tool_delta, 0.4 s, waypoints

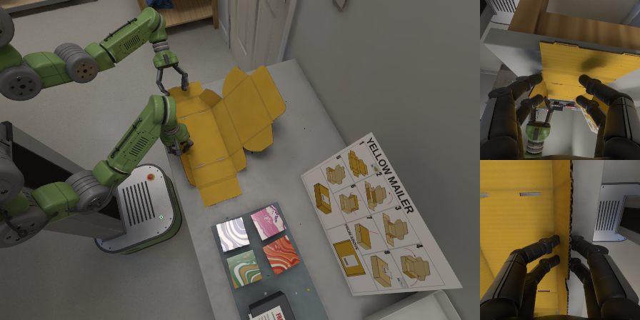R -199 846 390, 2 100 1, -93 2 -36, 0, tips 18 -6 145, 18 6 146, -18 6 147, -18 -6 146. L -242 838 643, 26 68 -68, 90 8 42, 53, tips 19 35 147, 18 -34 147, -18 -35 147, -18 35 146. Base. Camera 885, 2 93 37, 100 -3 0

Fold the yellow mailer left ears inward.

R500501503499500500501t500524485i500459468m500458467r500539472 L502469512508508534501t500500500i500500500m500500500r500500501 B500500500
